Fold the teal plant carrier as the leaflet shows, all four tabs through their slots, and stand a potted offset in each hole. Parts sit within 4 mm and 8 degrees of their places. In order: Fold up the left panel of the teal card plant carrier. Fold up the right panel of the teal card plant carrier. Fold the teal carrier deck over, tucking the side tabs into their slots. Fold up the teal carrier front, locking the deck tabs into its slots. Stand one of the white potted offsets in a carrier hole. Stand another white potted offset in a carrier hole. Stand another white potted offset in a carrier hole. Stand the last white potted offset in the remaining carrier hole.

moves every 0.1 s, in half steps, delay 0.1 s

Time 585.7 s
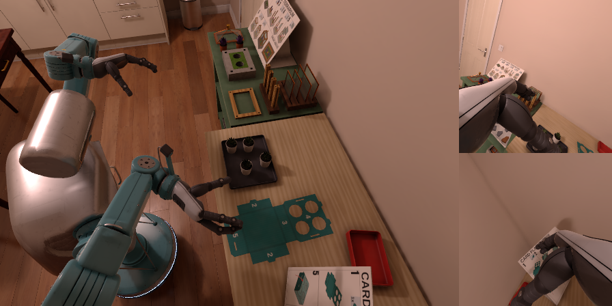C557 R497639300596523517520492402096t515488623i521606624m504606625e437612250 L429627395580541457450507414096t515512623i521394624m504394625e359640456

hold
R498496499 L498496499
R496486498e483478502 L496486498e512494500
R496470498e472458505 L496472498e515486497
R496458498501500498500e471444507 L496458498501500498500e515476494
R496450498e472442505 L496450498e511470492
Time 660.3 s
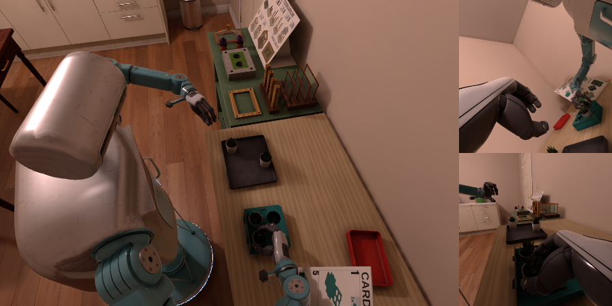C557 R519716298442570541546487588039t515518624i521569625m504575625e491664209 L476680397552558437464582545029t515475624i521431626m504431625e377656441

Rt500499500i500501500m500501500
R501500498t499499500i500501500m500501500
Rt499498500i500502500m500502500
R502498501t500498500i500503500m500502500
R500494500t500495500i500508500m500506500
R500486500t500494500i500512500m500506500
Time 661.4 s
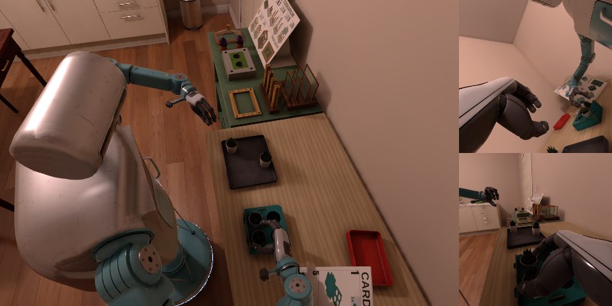C557 R519706298442571540546487588058t515511625i521583625m504583626e491659206 L476680397552558437464582545029t515475624i521431626m504431625e377656441

R484472592504516505500
R485472594507516504500e527514530
R485472594507516504500e530514537
R485476594504516505500
R484482596504516505500
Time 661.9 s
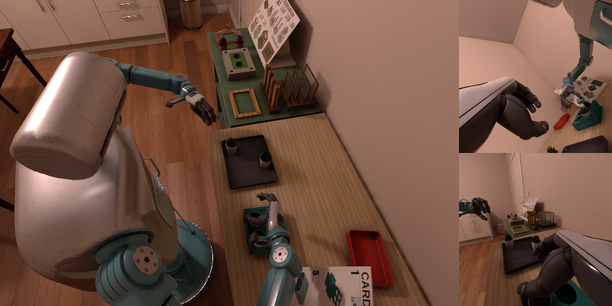C557 R515696323446567551558486580061t515509625i521585626m504585626e499663216 L476680397552558437464582545029t515475624i521431626m504431625e377656441

R483488598505516503500
R483494598505518503500
R484502596504518505500
R484510596504518505500
R484516596504518505500
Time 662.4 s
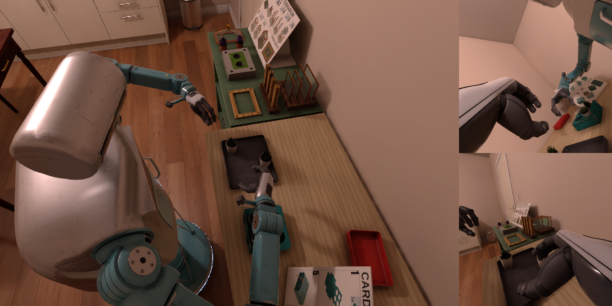C557 R511695349451563561569485571061t515509625i521585626m504585626e505672233 L476680397552558437464582545029t515475624i521431626m504431625e377656441

R485522594504518505500
R487524595504518505500
R487528595504518505500
R486526588504516502500
R491518554502512501500
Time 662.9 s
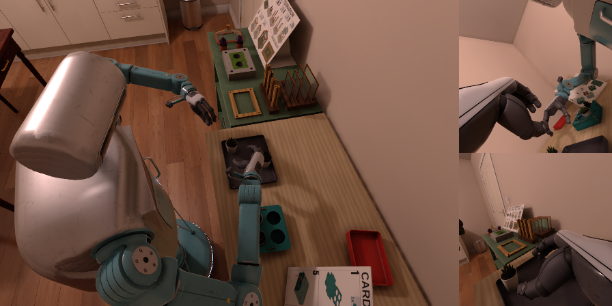C557 R507699375458558570579485559061t515509625i521585626m504585626e497689257 L476680397552558437464582545029t515475624i521431626m504431625e377656441

R497510519
R502506501
hold
hold
hold
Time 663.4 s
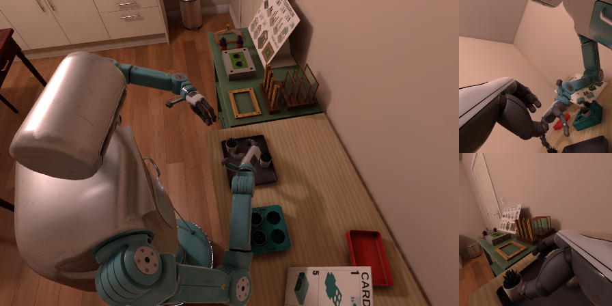C557 R507701380461557572581485556061t515509625i521585626m504585626e495691260 L476680397552558437464582545029t515475624i521431626m504431625e377656441

R482506533
R464512567
R455526574
R466540559500500500500
R477550538
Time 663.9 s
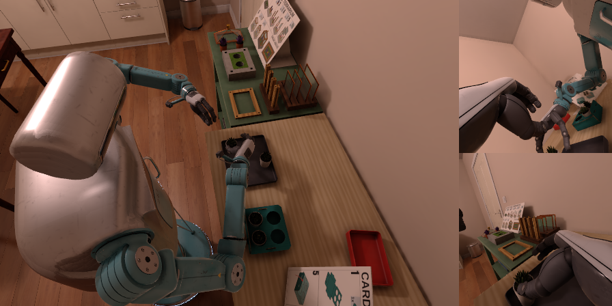C557 R500705391460557572581485556061t515509625i521585626m504585626e488695273 L476680397552558437464582545029t515475624i521431626m504431625e377656441

R485554524t500502500m500497500
R491546513t500508500i500494500m500491500
R496532507t500511500i500490500m500488500
R499516502t500511500i500490500m500489500
R500504500t500503500m500494500
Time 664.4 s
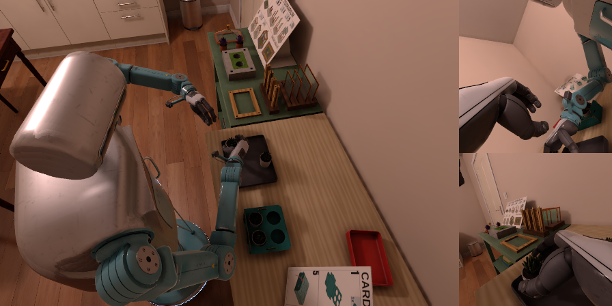C557 R497716396460557572581485556045t515516625i521578626m504576626e484697276 L476680397552558437464582545029t515475624i521431626m504431625e377656441

R500494500t500500499i500498499m500498499
R500484500t500505499i500496499m500497499
R500462500t501512498i499493498m500496498e514492499
R506448494t501513498i499493499m500495499
R528448465500498500500t500514498i500493499m501492498
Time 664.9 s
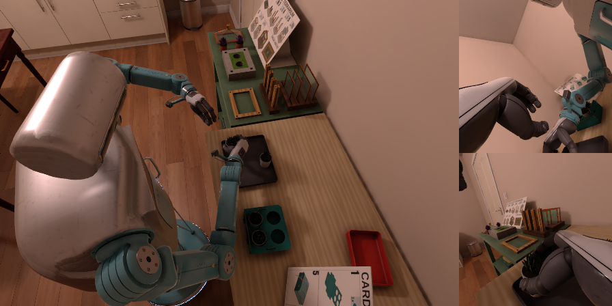C557 R497711396461557572581485556040t516518624i521571625m504575626e486696276 L476680397552558437464582545029t515475624i521431626m504431625e377656441

R552454435500496500500t500513498
R566460416500496500500
R567462414500496500500
R566464413500496500500
R562468411500494500500
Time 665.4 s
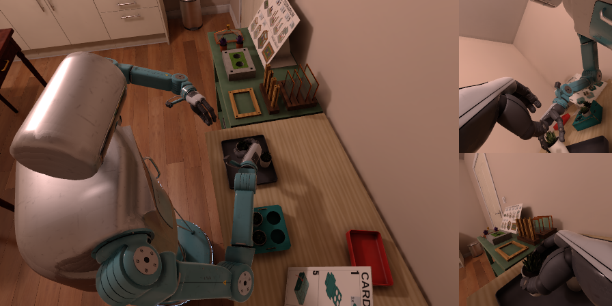C557 R511700378459558571580485558039t515518624i521569625m504574626e500686257 L476680397552558437464582545029t515475624i521431626m504431625e377656441

R559474405e544430408
R555480403500496500500e533426406
R548488399499496502500e517430409
R543494396499494502500e504438413
R536502392
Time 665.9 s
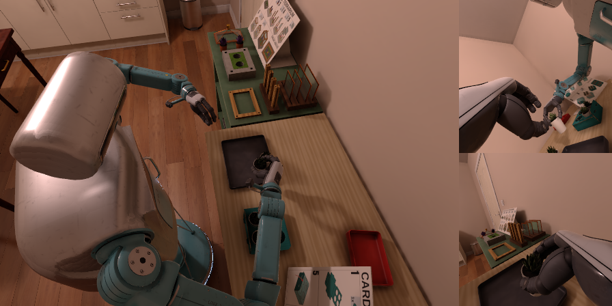C557 R524695355457558569578485561039t515518624i521569625m504574626e507672237 L476680397552558437464582545029t515475624i521431626m504431625e377656441

R532508392500496500500
R525514391500494500500
R524520393500494500500
R521532402
R517542418500496500500
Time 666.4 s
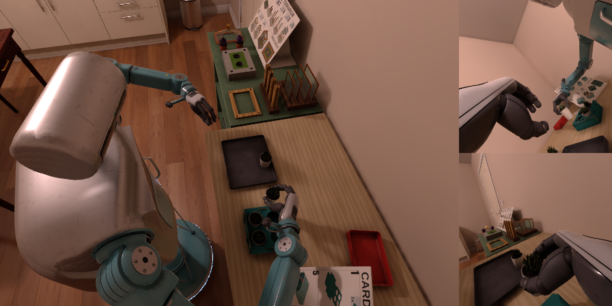C557 R533698324454558567575485564039t515518624i521569625m504574626e497666216 L476680397552558437464582545029t515475624i521431626m504431625e377656441

R508540452
R502526483
R500512500
hold
R500502500
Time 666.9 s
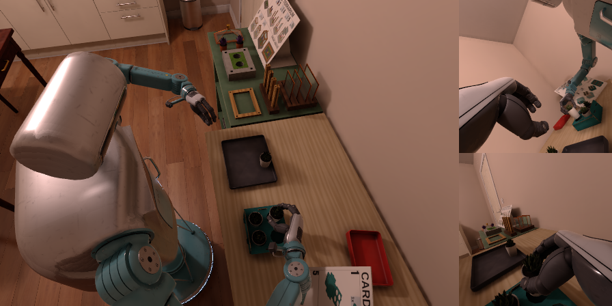C557 R534705316453558567574485565039t515518624i521569625m504574626e494668214 L476680397552558437464582545029t515475624i521431626m504431625e377656441

hold
hold
R498500504
R497502505
R498518504
R499536502
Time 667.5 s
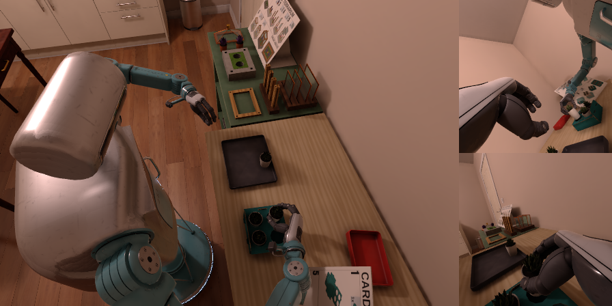C557 R534706316453558566574485565039t515518624i521569625m504574626e493669215 L476680397552558437464582545029t515475624i521431626m504431625e377656441

R498544499
R498540499
R500534500
R500526500t501510499i500496499m500494499
Rt500503500i500499500m500498500
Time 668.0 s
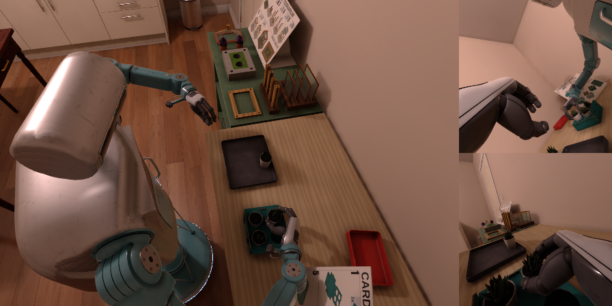C557 R534716316453558567574485565039t515518624i521569625m504574626e491675218 L476680397552558437464582545029t515475624i521431626m504431625e377656441

R500502500t500499500i500501500m500501500
R500500500t500499500m500502500
Rt500498500i500502500m500502500
R500498500t500498500i500502500m500502500
R500494500t499494500i500508500m500505500
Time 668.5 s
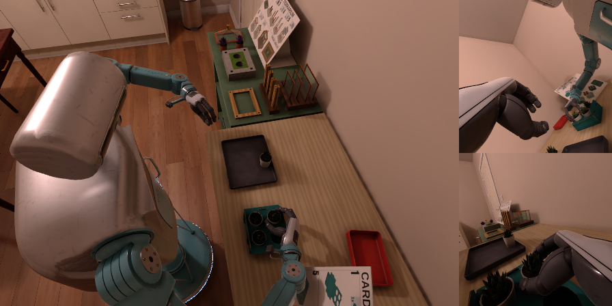C557 R534716316453558566574485565044t516516625i522572625m504577626e492675218 L476680397552558437464582545029t515475624i521431626m504431625e377656441

R500484500t499493499i500511500m500506499
R500472500t500496500e510478490
R500450500t500499500
R502432505500502500500i500502500m500502500
R508438527500514500500t500498500i499503500m500503500
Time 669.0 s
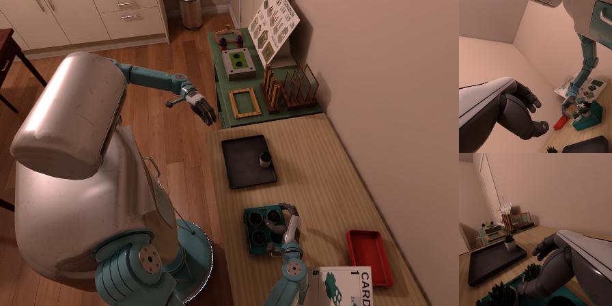C557 R534708316453558566574485565058t515510624i522583625m504583625e493671216 L476680397552558437464582545029t515475624i521431626m504431625e377656441

R515454552500528500500t500498500
R514468553500528500500i500502500
R512476541502522501500
R508482532502518501500
R503482531502516501500
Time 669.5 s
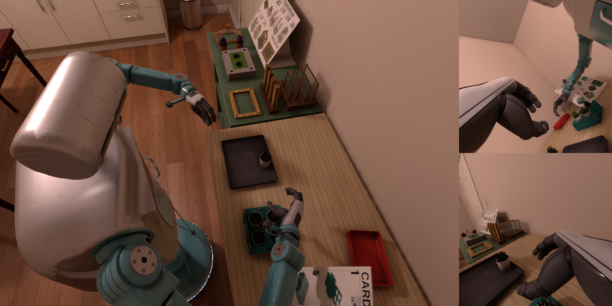C557 R538698327467558574586486549062t515508624i521585625m504586625e500662216 L476680397552558437464582545029t515475624i521431626m504431625e377656441

R499482543500520500500
R499486552500526500500
R502488556500534500500
R494498558500538500500
R482508563501540498500
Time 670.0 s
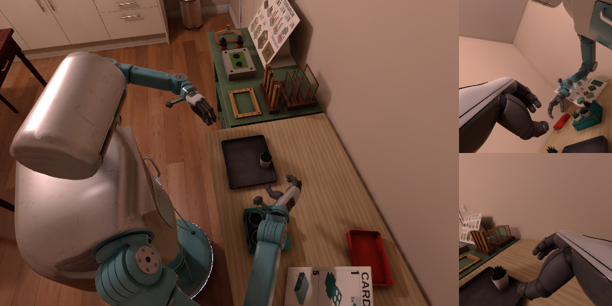C557 R537695342486558580595486527062t515508624i521585625m504586625e495680229 L476680397552558437464582545029t515475624i521431626m504431625e377656441

R469518565501540498500
R462526566500538500500
R457530566500538500500
R462526557500534500500
R477514533
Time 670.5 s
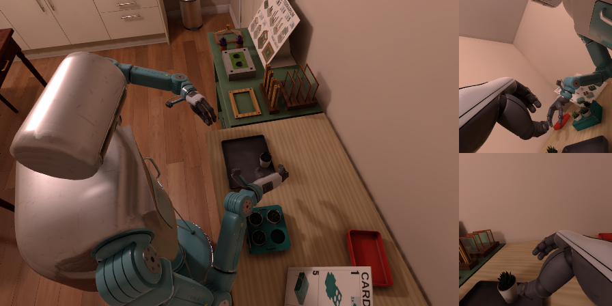C557 R530700358514557581599486493062t515508624i521585625m504586625e476702255 L476680397552558437464582545029t515475624i521431626m504431625e377656441

hold
hold
hold
R505506541
R511512576e525490564
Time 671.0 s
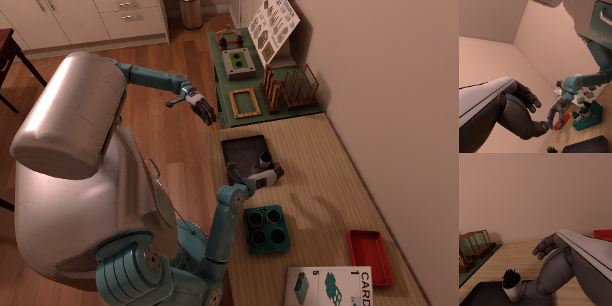C557 R529701361516557580599486491062t515508624i521585625m504586625e475703260 L476680397552558437464582545029t515475624i521431626m504431625e377656441

R511526584e525486566
R512540566e508490552
R507552545e493498537
R504554527t500503500i500496500m500497500e488502523
R501546514t500509500i500491500m500492500e489504512
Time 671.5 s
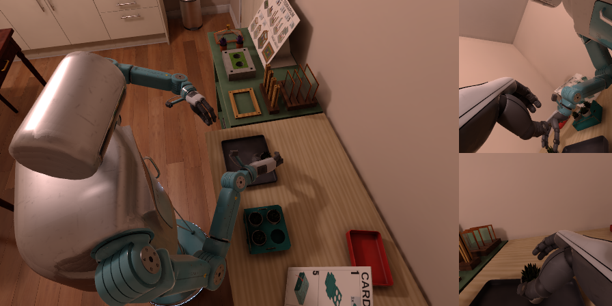C557 R532712377515558580599485492061t515509624i521585625m504585625e476701273 L476680397552558437464582545029t515475624i521431626m504431625e377656441

R501532507t500512500i500488500m500488500e492504507
R501518503t500511500i500489500m500488500e496502503
R500504500t500502500i500499500m500501500
R501494498t500505499i500499499m500501499
R500484500t500510498i499497499m500499499
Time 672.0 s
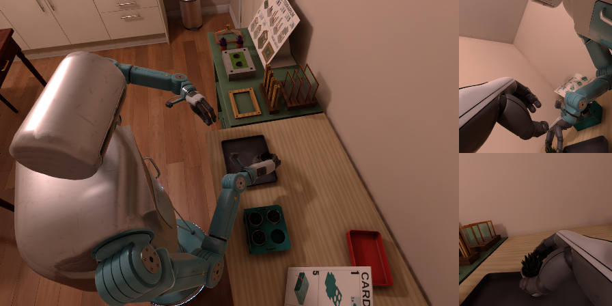C557 R532716378515558580599486492043t515518624i521574625m504578625e476702273 L476680397552558437464582545029t515475624i521431626m504431625e377656441

R500464500m500496499
R501446494t500510499i500494500m500491499
R506442460500492500500t500510499i500494500m500490499e534490455
R508444422500482500500i500494499e548484408
R509448400500478500500t501512498m500491498e553474381
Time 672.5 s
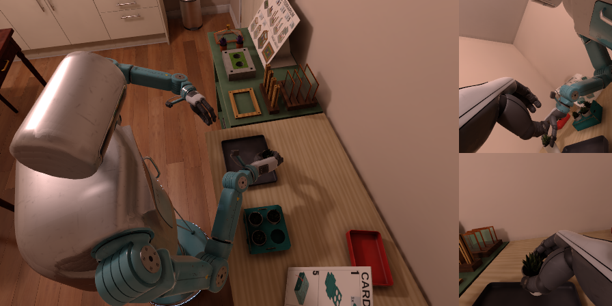C557 R533704370511558581599486497038t515520624i521569625m504577626e482700264 L476680397552558437464582545029t515475624i521431626m504431625e377656441

R507448399500476500500t501513498e551460377
R506450401500476500500e547446373
R508454397500474500500
R510460394500474500500
R511468392500474500500
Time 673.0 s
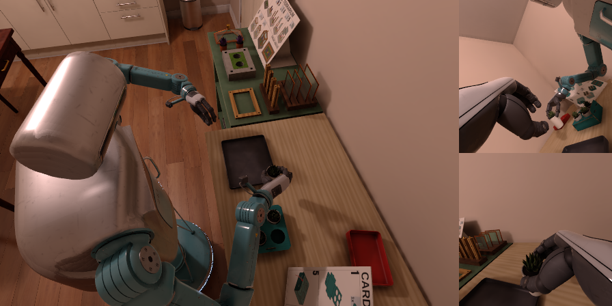C557 R534692344493558581597485518038t516520625i521569625m503576625e492685232 L476680397552558437464582545029t515475624i521431626m504431625e377656441

R508476393500474500500
R507482395500474500500
R507490420500480500500t499513497m501492498
R508496447502488501500
R505502466501492503500
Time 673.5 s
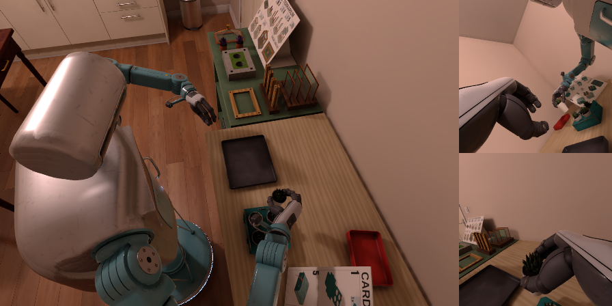C557 R535688321478558579592485536038t515520624i521569625m504577625e493660209 L476680397552558437464582545029t515475624i521431626m504431625e377656441

R503502470499492502500
R502502467500492500500
R502502467500492500500
R504502468500494500500
R505506466498494499500
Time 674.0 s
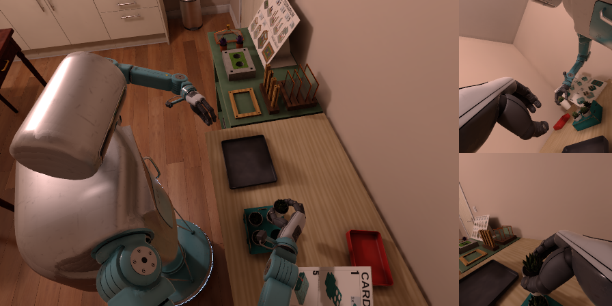C557 R535689314473558577590486542038t515520624i521569625m504577625e493650205 L476680397552558437464582545029t515475624i521431626m504431625e377656441

R503510465498492499500
R503510465500492500500
R503510465502492501500e483502489
R501510464500490500500
R502518467500490500500
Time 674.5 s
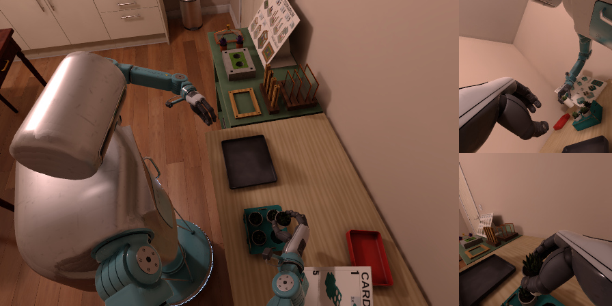C557 R536691305469558575587486547038t515520624i521569625m504577625e489649201 L476680397552558437464582545029t515475624i521431626m504431625e377656441

R502552471
R502578480500496500500
R500566488
R500536496e492534507
Re494518503
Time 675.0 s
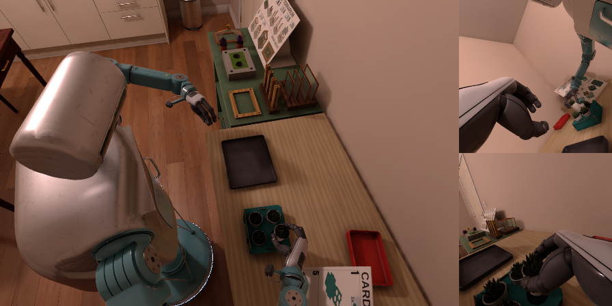C557 R536705299465558574585486551038t515520624i521569625m504577625e486658202 L476680397552558437464582545029t515475624i521431626m504431625e377656441

hold
hold
hold
R499500502
R496500503
R495502502
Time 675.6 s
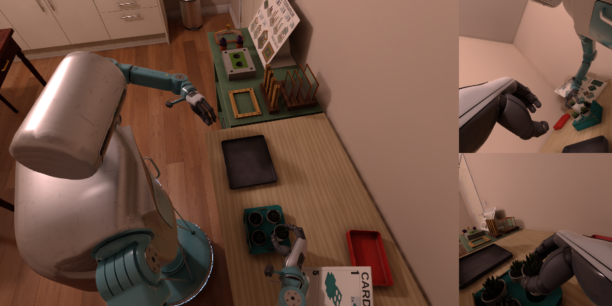C557 R536705299465558573585486551038t515520624i521569625m504577625e486659202 L476680397552558437464582545029t515475624i521431626m504431625e377656441

R496520500
R497536501
R499544502
R500540500
R500534500
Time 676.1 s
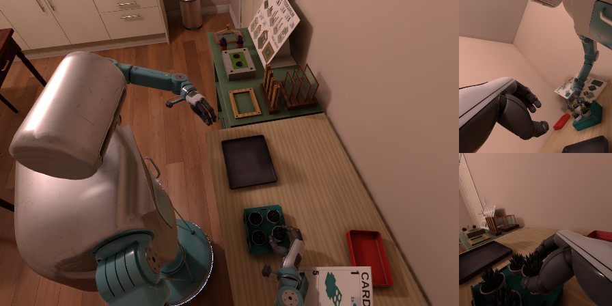C557 R535711300465558574585486551038t515520624i521569625m504577625e485663204 L476680397552558437464582545029t515475624i521431626m504431625e377656441

R500526500t501509499i500497500m500494499
Rt500503500i500499500m500498500
Rt500499500i500501500m500501500
Ri500502500
R500498500t499499500i500502500m500502500
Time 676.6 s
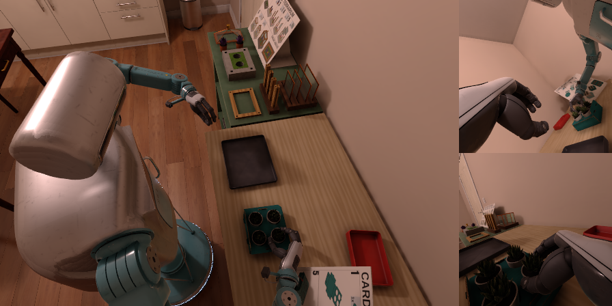C557 R535716300465558574585486551041t515518624i521570625m504578626e484667206 L476680397552558437464582545029t515475624i521431626m504431625e377656441

Rt499498500i500503500m500502500
R500494500t499494500i500508500m500505500
R500486500t500492500i500510501m500506500
R501472498t500494500m500503500
R501450498t501498500i500504500e510460485
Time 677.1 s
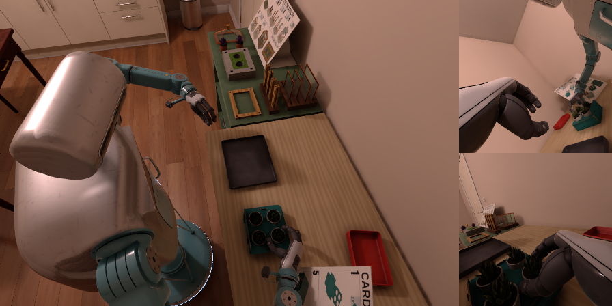C557 R535714299465558573585486551055t514512624i521580626m504584626e484666205 L476680397552558437464582545029t515475624i521431626m504431625e377656441

R502430496i500502500m500499500e511446481
R510424478e503442477
R520426459i500501500e493450476
R524428447e486456476
R524432452e485464481
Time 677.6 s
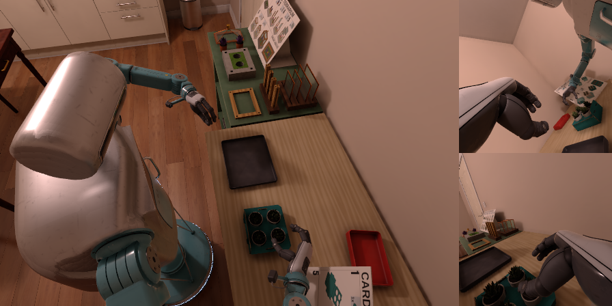C557 R539695292465558573585486551057t515511624i521583626m504583626e484651199 L476680397552558437464582545029t515475624i521431626m504431625e377656441

R515458469
hold
R501498498
hold
R500500500
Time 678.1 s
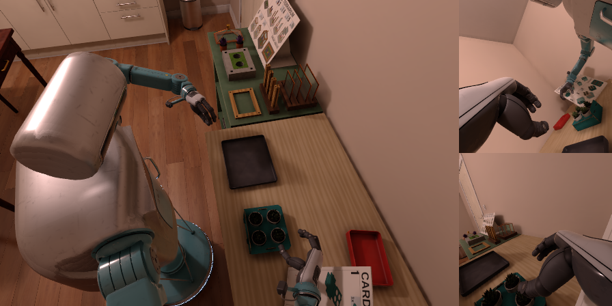C557 R541689288465558573585486551057t515511624i521583626m504583626e483648197 L476680397552558437464582545029t515475624i521431626m504431625e377656441

hold
hold
hold
hold
hold
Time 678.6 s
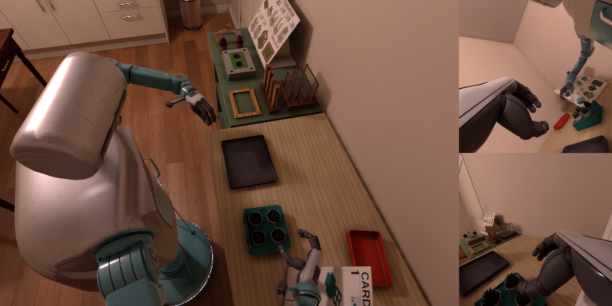C557 R541689288465558573585486551057t515511624i521583626m504583626e483648197 L476680397552558437464582545029t515475624i521431626m504431625e377656441

done
